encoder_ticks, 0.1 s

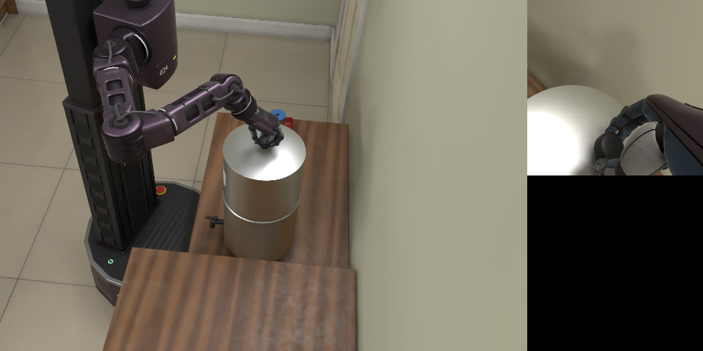R joints 101 59 -94 126 70 -67 52, 466 -139 275, 0 0 -100, 94 35 0, 25, tips 13 20 104, 20 58 105, 5 58 105, -9 36 47, -18 35 43. Torso joints 659. Base. Camera 841 -1196 1368, -22 64 -74, 93 38 4
3199,2720,979,3483,2839,1291,2644,25,13,20,104,20,58,105,5,58,105,-9,36,47,-18,35,43,659,0,0,2048

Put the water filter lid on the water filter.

3198,2722,979,3484,2837,1292,2645,11,14,29,102,19,54,104,5,54,104,-9,36,47,-18,35,43,659,0,0,2048
